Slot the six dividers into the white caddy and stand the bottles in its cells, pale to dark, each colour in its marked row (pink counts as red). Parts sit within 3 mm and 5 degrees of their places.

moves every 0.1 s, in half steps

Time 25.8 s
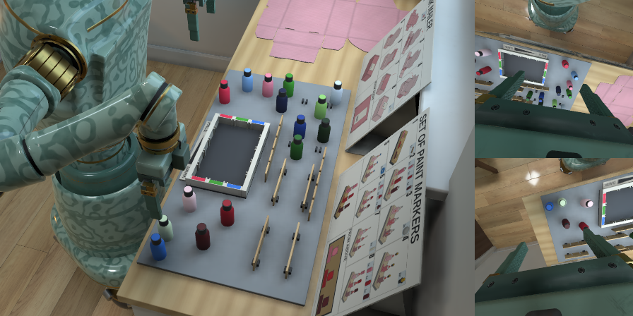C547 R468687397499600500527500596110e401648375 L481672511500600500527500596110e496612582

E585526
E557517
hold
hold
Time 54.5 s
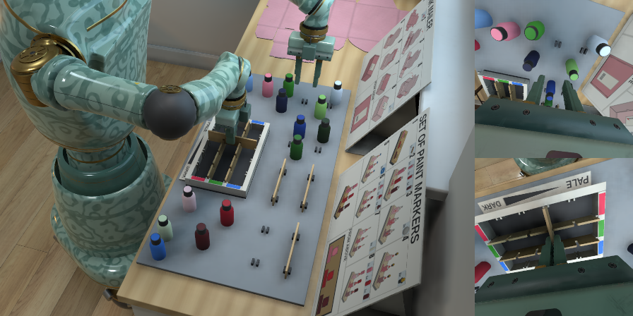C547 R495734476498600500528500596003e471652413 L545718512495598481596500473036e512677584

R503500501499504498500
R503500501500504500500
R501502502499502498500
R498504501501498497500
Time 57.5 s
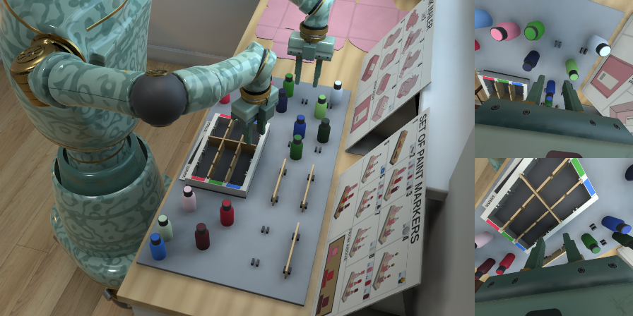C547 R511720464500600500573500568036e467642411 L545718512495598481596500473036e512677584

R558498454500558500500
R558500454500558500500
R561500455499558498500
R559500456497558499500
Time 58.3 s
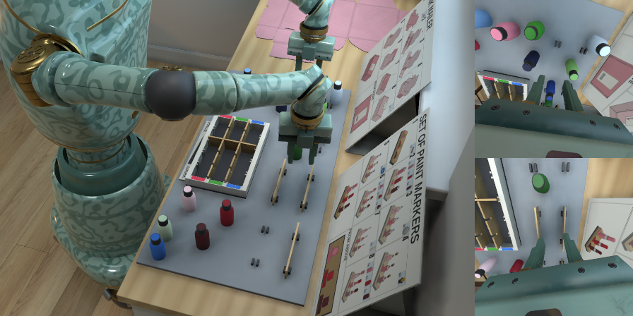C547 R537720444499600500599501489036e472646419 L545718512495598481596500473036e512677584

R525502481499526498500
R517502488499516498500
R510504492499510498500
R505504496
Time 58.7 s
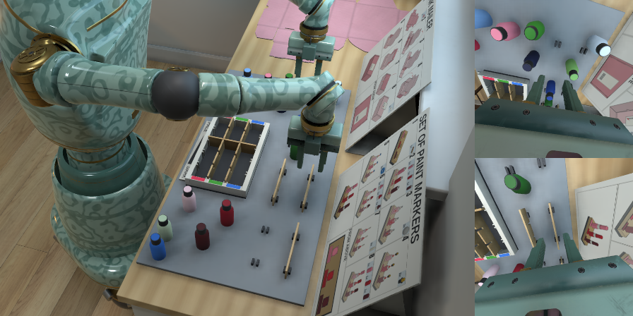C547 R541721441500600500597500474036e474648421 L545718512495598481596500473036e512677584

hold
R498500501500500500500
R498500501
hold
hold
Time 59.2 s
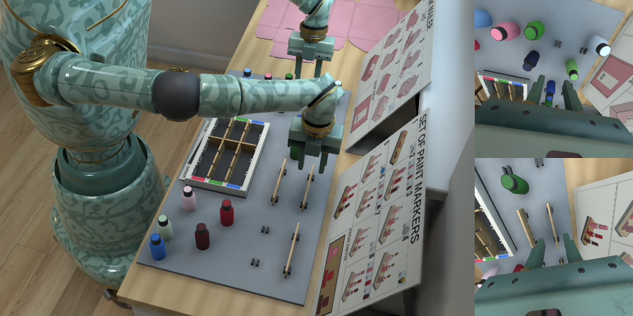C547 R542722441500600500597500474036e474648421 L545718512495598481596500473036e512677584

R498512501500502500500
R496530501
R496552501500502500500
R498566501500504500500
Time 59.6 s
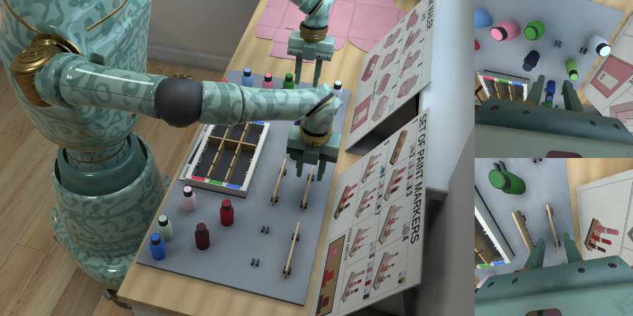C547 R541730441500600500596500472036e475652421 L545718512495598481596500473036e512677584

R498562501
R497544499
R498528501
R500516500
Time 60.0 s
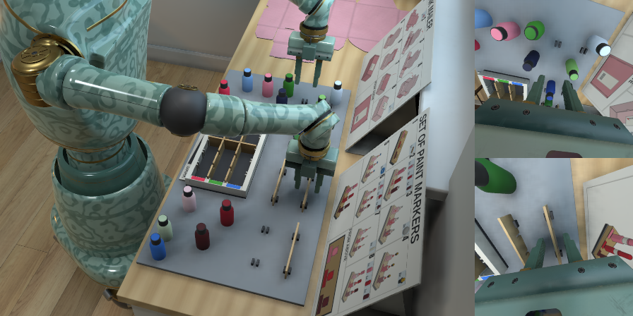C547 R541740441500600500596500472036e476659422 L545718512495598481596500473036e512677584

R498510501
R498504501
hold
R500500500
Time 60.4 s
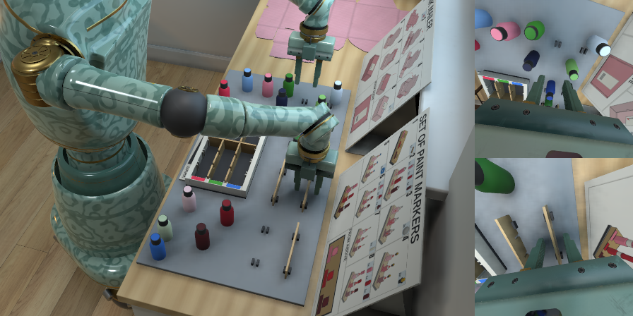C547 R541741441500600500596500471036e476660422 L545718512495598481596500473036e512677584

hold
hold
R498498501500500500464
hold
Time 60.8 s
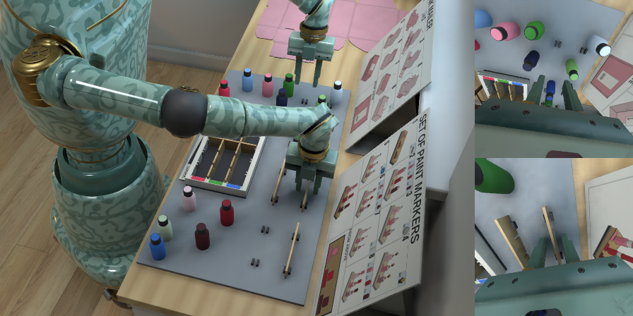C547 R541741441500600500596500472015e476660423 L545718512495598481596500473036e512677584

hold
R498498501
R498494501
R498474501
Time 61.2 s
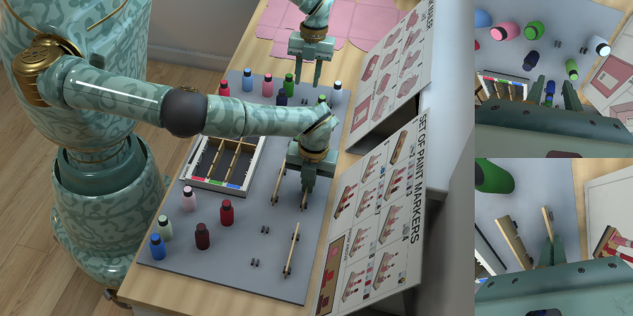C547 R541740441500600500596500472003e476660422 L545718512495598481596500473036e512677584

R494452502500496500500
R480430505500484500500e486444479
R465420508500470500500
R449432511500458500500
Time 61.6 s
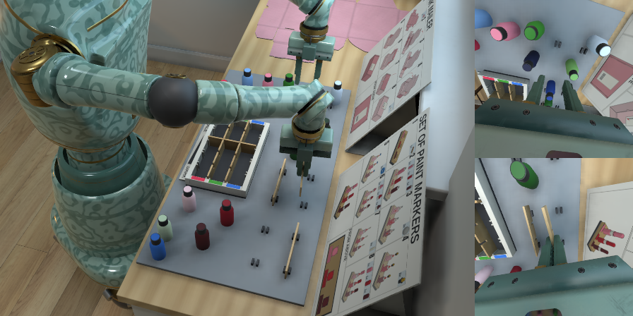C547 R536725442501600500599499488003e473649418 L545718512495598481596500473036e512677584

R439452515500448500500
R436470516501444502500
R436482516499444503500 L499498496
R436492516498444501500 L491498475
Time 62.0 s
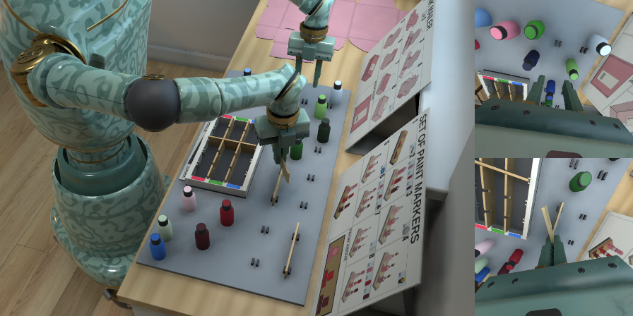C547 R522719446500600500596500529003e466642408 L545718511495598481596500473036e512677584

R436496516500444500500 L483498451
R436498516501444502500 L476500424
R436498516501444502500 L470500402
R438500515500444500500 L468498397
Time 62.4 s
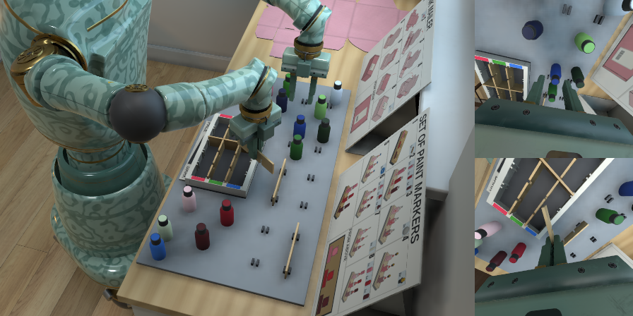C547 R508719449501600500575500567003e460642401 L539719493495598482596500473036e514676571

R436502516500444500500 L467496395498500501500
R436506516501444502500 L467498395
R438510517501446502500 L468500395
R446518515500454500500 L468498395
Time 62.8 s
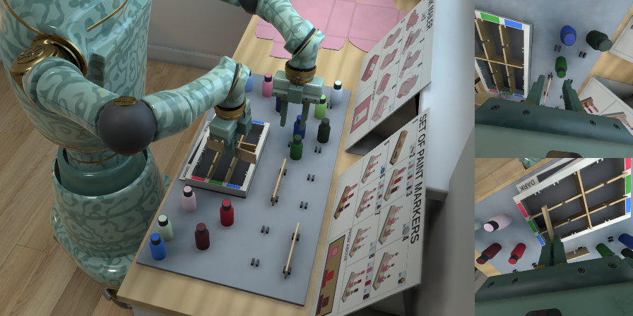C547 R494721453500600500541500591003e456644396 L533718470494598481596501473036e512675550

R455526511498464501500 L468498397
R475530507500480500500 L472500412
R491530503501492502500 L477500428
R496522501 L485504446
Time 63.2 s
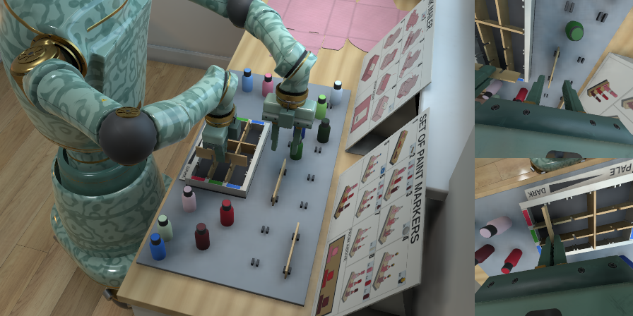C547 R490728454499600500528500596003e456648395 L527719451494598481596500473036e505672530

R498514501 L489508463
R498506501499500498500 L493510481
R500502500 L498508494
L500506500
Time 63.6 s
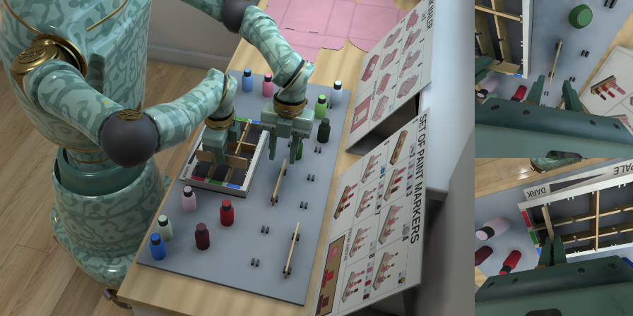C547 R490729454500600500528500596003e456650395 L526721448495598481596500473036e501672525

hold
hold
L498500501
hold
hold
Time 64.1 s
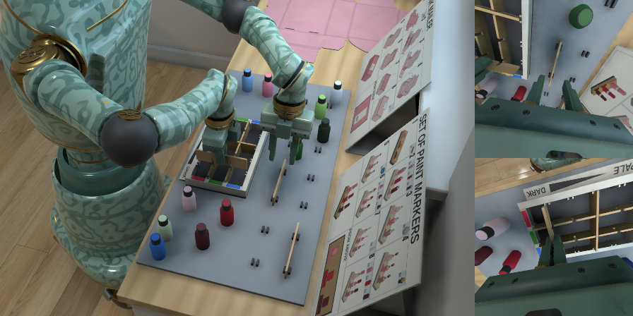C547 R490729454500600500528500596003e456650395 L526721448495598481596500473036e501673525

hold
R497504503501500504500 L498508501
R498508505502500506500 L498520501
R498512505502498506500 L498536501500502500500
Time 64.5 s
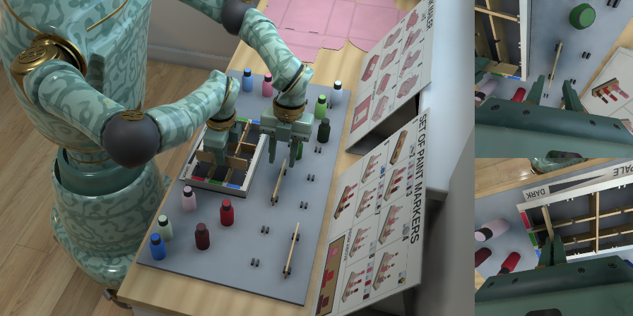C547 R489731455497600501527500596003e457650396 L526725448495598481596500472036e501674525

R497512503502498506500 L496548499
R498510501 L497554499
R498506501501500504500 L500554500
R498504501501502502500 L501542502
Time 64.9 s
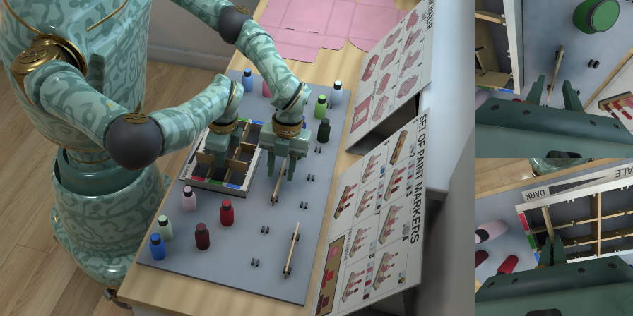C547 R489733455494600502527500596003e457652396 L526737447494598481596500472036e499680524

R497502499 L499530503
R497500497500504500500 L498520501
R497502497500504500500 L499512498
R501504497499500496500 L500506500
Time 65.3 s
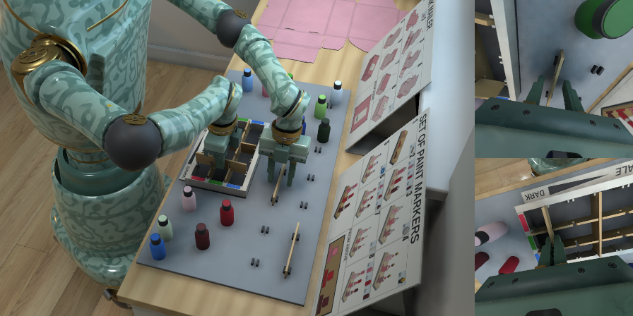C547 R489733455495600502529499596003e457652396 L526741447494598481596500472036e498682523

R504504499498496494500 L498502501
R504502501496498495500
R501500504497502499500
R501500504499504498500
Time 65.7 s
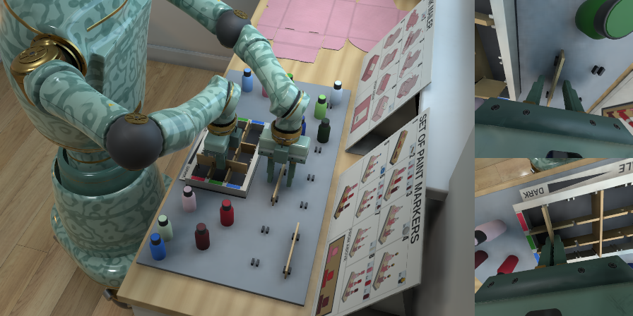C547 R490734455497600500528501596003e458653396 L525741448495598481596500472036e498683524

R501502504501504497500
R499504503501502497500
R499504503499500498500
R498504501499498498500
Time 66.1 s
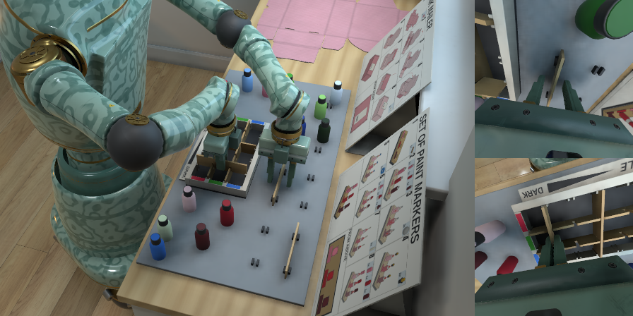C547 R490735455499600500528501596003e458653396 L526741447495598481596500472036e498683524

R496502501
hold
hold
R498506501
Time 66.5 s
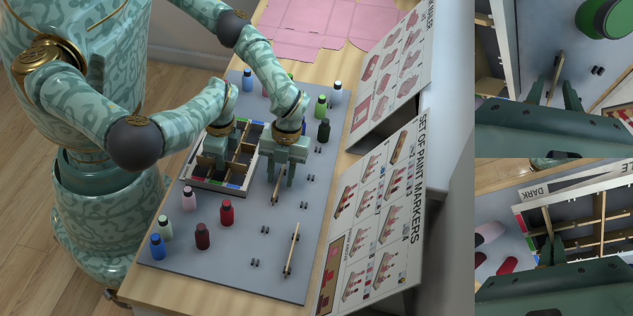C547 R489735455499600500528500596003e458653396 L526741448495598481596500472036e498683524

R498512501
R498516501
R498520501
R498512501
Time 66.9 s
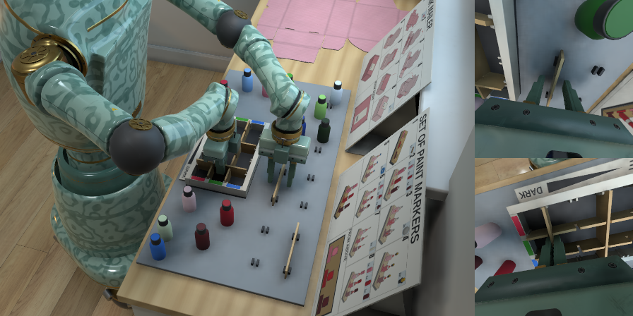C547 R489739455499600500528500596003e458656396 L526741448494598481596500472036e498683524

R498506501
hold
hold
hold
R499498503500500500533 L498498501500500500464
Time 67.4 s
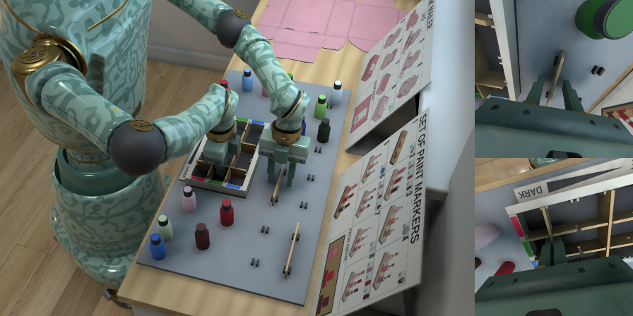C547 R489740455499600500528500596003e458656396 L526741447495598481596500472036e498683524

hold
R500500500
L500500500
R499484498
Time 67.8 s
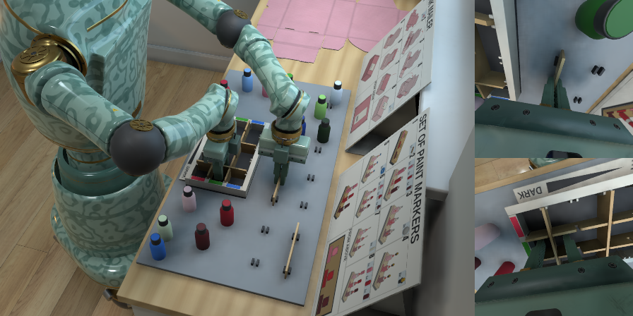C547 R489740455499600500528500596036e458656396 L525741447494598481596500472003e498683523

R499460498
R506438487500508500500
R516420467500520500500
R527424444500534500500
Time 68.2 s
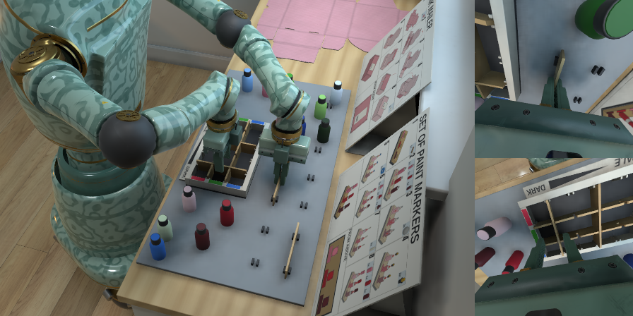C547 R491727451499600500535500594036e454648394 L526741447494598481596500472003e498683523

R536444426500548500500
R543468411500556500500 L498486501
R545484406500558500500 L498464501500498500500
R545494404498560501500 L494440508500490500500
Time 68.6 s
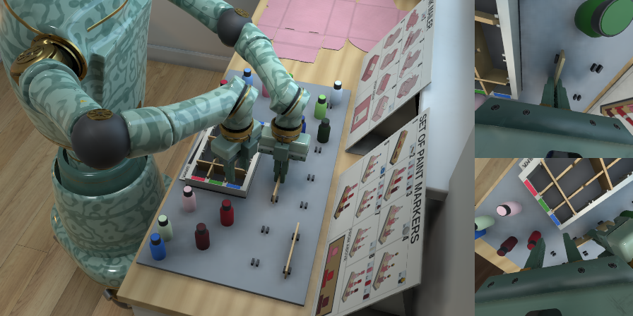C547 R500719433499600501569499572036e446644389 L525738447495598481596500472003e499681524

R547498403498560501500 L486422522500478500500
R547498405497560499500 L478424533501464502500
R547500405497560499500 L470442542501452502500
R547500403497562499500 L468462547501446502500
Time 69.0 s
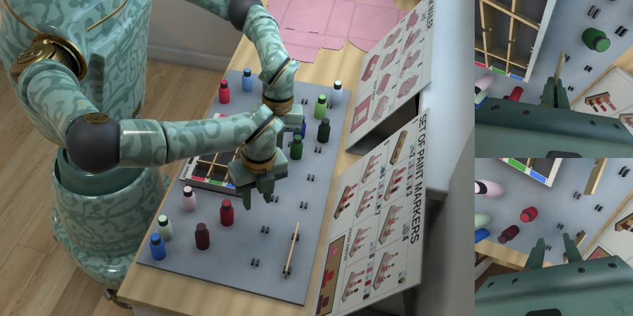C547 R511718411499600501594500533036e445645388 L521723454501598480600499498003e507677536

R547500403499562498500 L467476550501444502500
R542502413500554500500 L467486550501446502500
R536502426498546501500e526522514 L467492550501446504500
R528500441497538499500 L467496550501444504500
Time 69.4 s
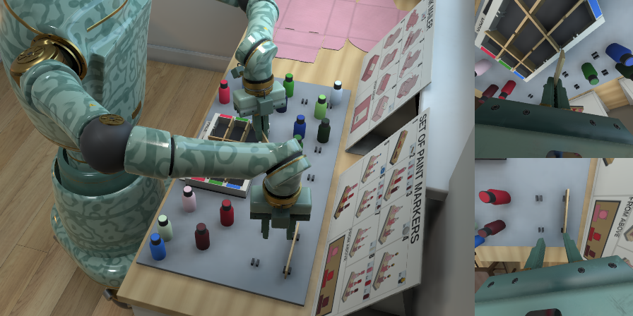C547 R520718392499600501600501491036e450648390 L514719464508598481592500539003e512672547

R522500459497528499500 L465500550503444501500
R514500472497518499500 L465500550503444501500
R509500482497510499500 L465502552501444502500
R505500490500506500500 L465504550501444502500
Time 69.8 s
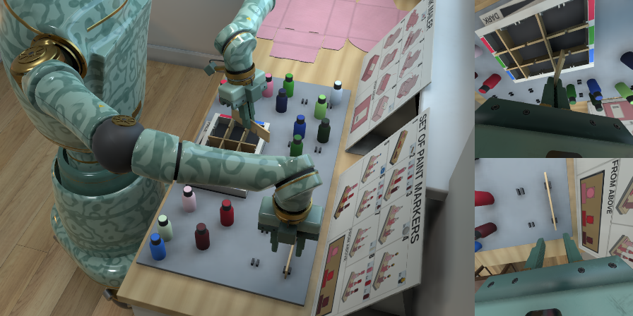C547 R524718384500600500597500476036e453650393 L507719475515598486568500574003e514666554

L465508550501444502500
R500500500 L468516547503448501500
R500498500 L474524541503456501500
L482528527501470502500
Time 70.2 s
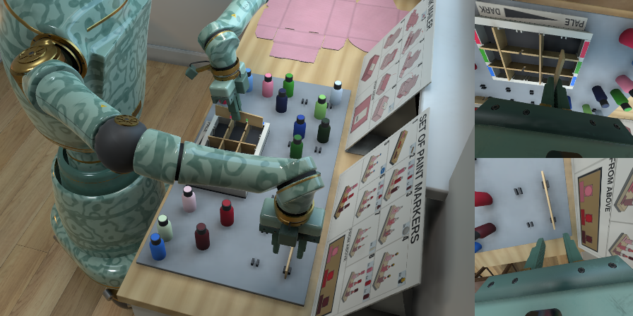C547 R524719384500600501597500475036e454651393 L500723485519598493534500594003e514660557

L490530514500484500500
L496526506500494500500
L498516501
L498510501
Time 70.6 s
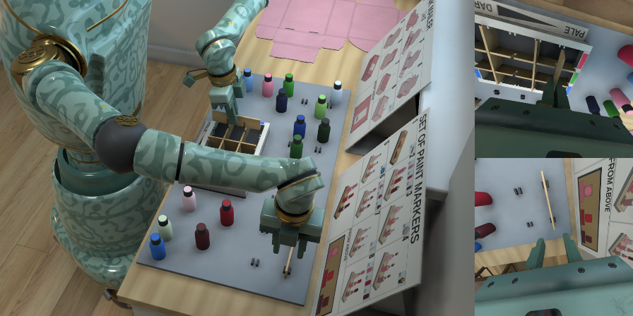C547 R524719384500600500597500475036e454651393 L499728487519598495527500596003e515662557

hold
hold
L500500500
hold
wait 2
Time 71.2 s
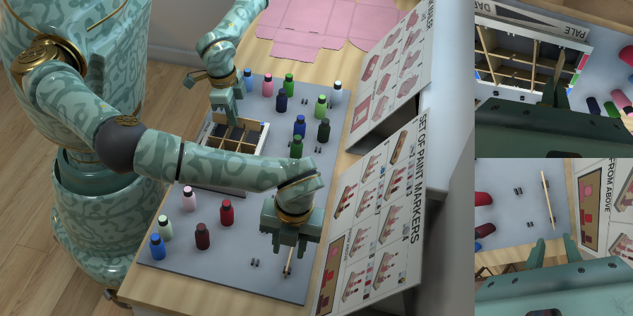C547 R524719384500600500597500475036e454651393 L499729487519598494528500596003e514663557

L500504500501500502500
L500512500501500504500
L498514501501500504500
L498512501501498504500
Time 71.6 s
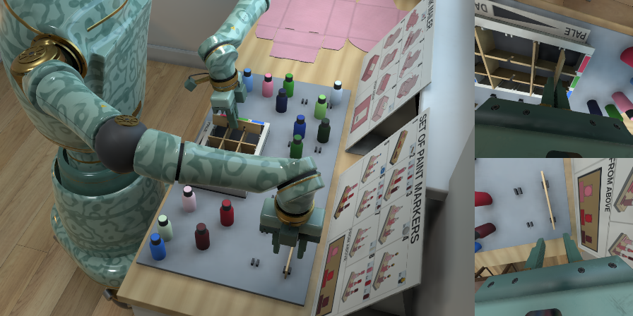C547 R524719384500600500597500475036e454651393 L499732487517598495527500596003e514665557

L498508501501498504500
L498506501501500504500
L497502499501502502500
L497500499500504500500
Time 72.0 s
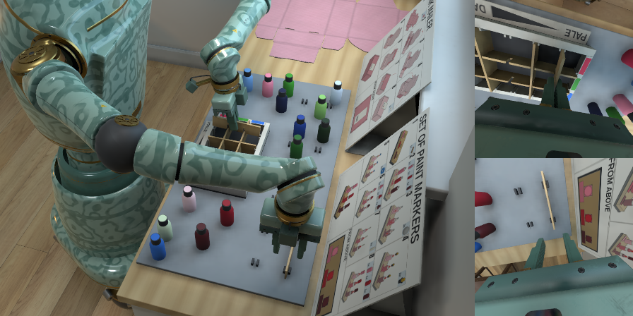C547 R524719384500600500597500475036e454651393 L499733487515599496528500596003e514666556

L497500499
L499502496497504499500
L501504497497500497500
L503504497498498494500
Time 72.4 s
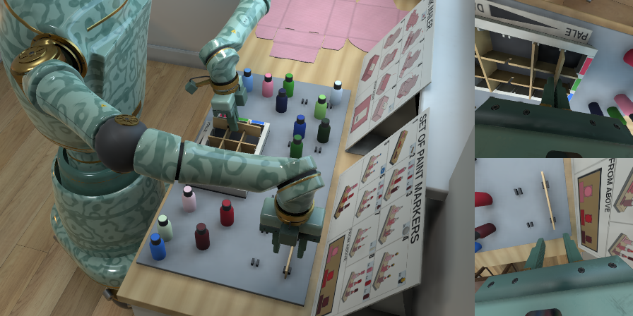C547 R524718384500600500597500475036e454651393 L499734487517599495528500596003e514667556

L502502499498500494500
L501500502
L501500504497504499500
L501502504500506500500
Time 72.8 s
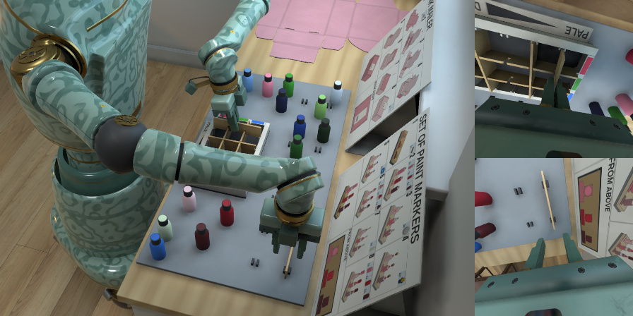C547 R524719384500600500597500475036e454651393 L499734487518598494529500596003e514667557

L499502503500502500500
L498504501501498497500
L497506499501496497500
L497502499499498498500
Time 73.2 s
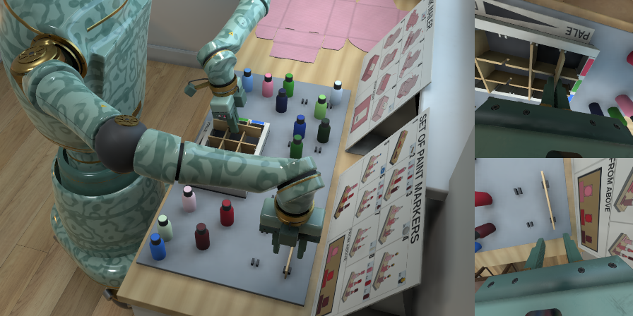C547 R524719384500600500597500475036e454651393 L499735487519598495528500596003e514667556

L496500501
hold
hold
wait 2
L498506501
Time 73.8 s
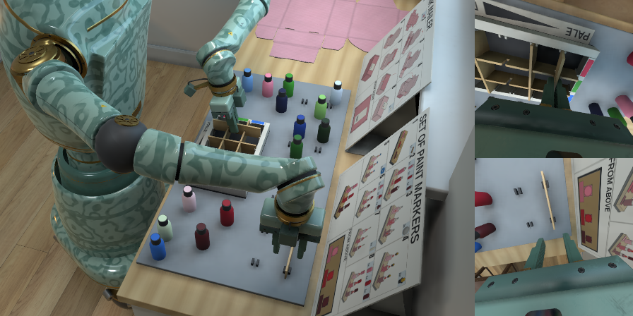C547 R524719384500600500597500475036e454651393 L499735487520598494528500596003e514668556

L498514501
L498516501
L498516501
L498510501
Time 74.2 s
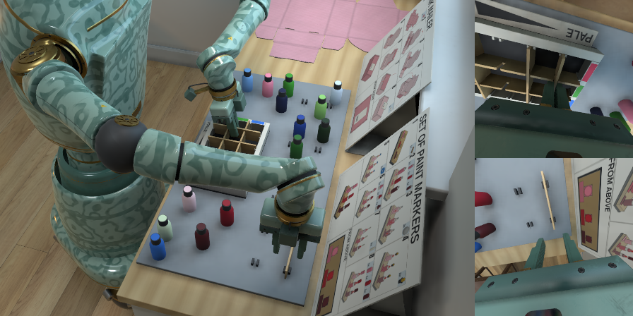C547 R524719384500600500597500475036e454651393 L499739487520598494528500596003e514670556

L498506501
hold
hold
hold
L498500501500500500533
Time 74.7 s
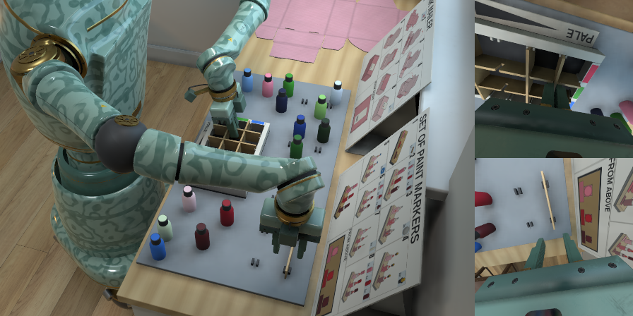C547 R524719384500600500597500475036e454651393 L499739487520598494528500596003e514671556

hold
hold
hold
R499498504 L500486500
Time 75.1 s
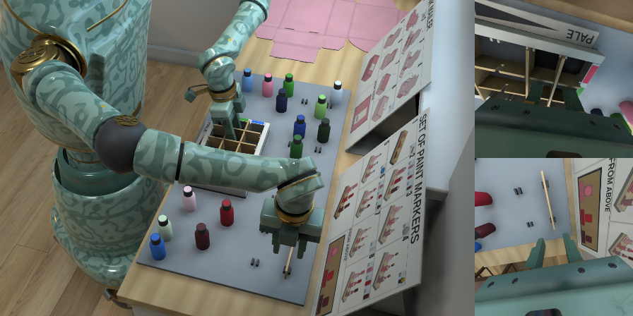C547 R524719384500600500597500475036e454651393 L499739487520598494528500596036e514671556

R501498508 L501464502
R503498514 L508442512501500502500e506464517
R505498520 L519428525501500504500e508456535
R505498521 L533432541502500506500e506458555
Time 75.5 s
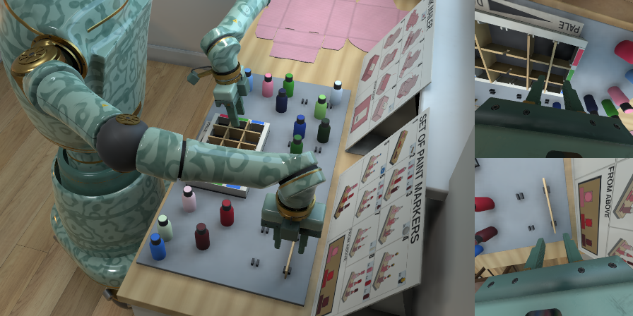C547 R525719387500600500597500475036e454651393 L502726491518598495528500596036e515663560

R505498521 L548448558502500506500
R505498521 L556468569503500508500
R506500523 L559486573503500509500
R506500523 L564494573503498509500
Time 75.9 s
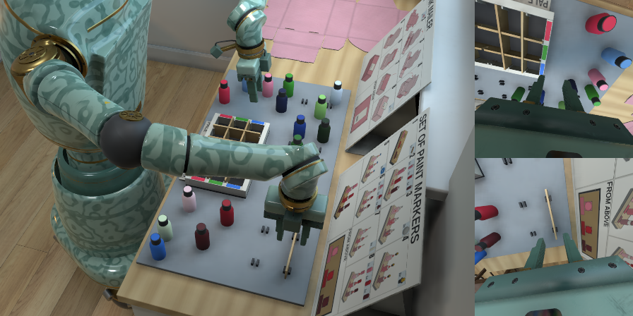C547 R527719392500600500597500475036e456650395 L514720506511599496528500596036e515660578

R505500521 L562498574503498508500
R505500521 L560498574503500508500
R503502522 L560500574505500509500
R504504518 L555500568505500509500
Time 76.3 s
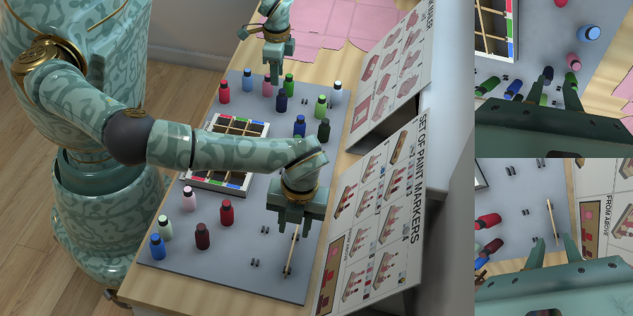C547 R528719397500600500597500475036e457650396 L528720522504600499527500596036e511661593

R503506514 L547500556502500506500
R501508510 L537500544501500504500
R499508504 L526502533501500504500
R500506500 L517502519
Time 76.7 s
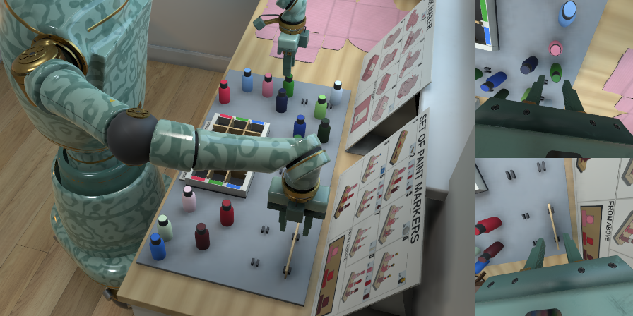C547 R529721398500600500597500475036e458651397 L536721531500600499528501596036e509662599

L510504511
R498500501 L502504506
L499502503
hold
L499500498
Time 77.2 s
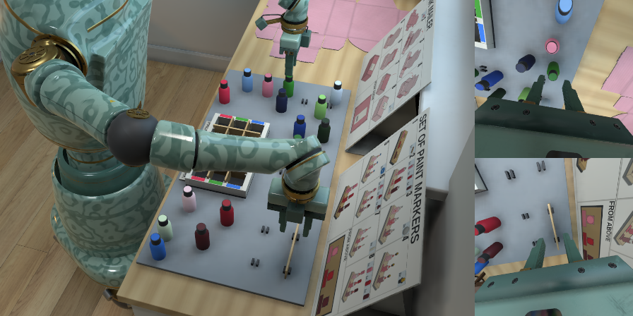C547 R529721398500600500597500475036e458651397 L537722533500600500528500596036e509663600

hold
L498500501
hold
hold
hold
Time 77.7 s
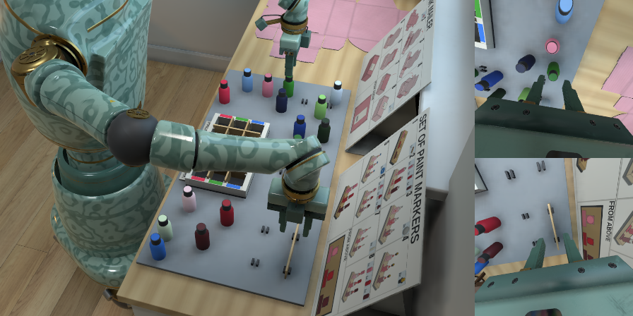C547 R529721398500600500597500475036e458651397 L537722532500600500528500596036e509663600

R497514499500502500500
R497530499500504500500
R499552498500504500500
R500566500499504498500
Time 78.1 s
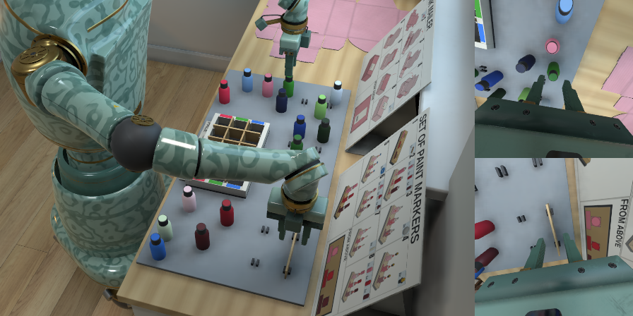C547 R529730398500600501596501472036e459655397 L537722532500600500528500596036e509663600

R498560501
R497542499
R499528498
R500518500
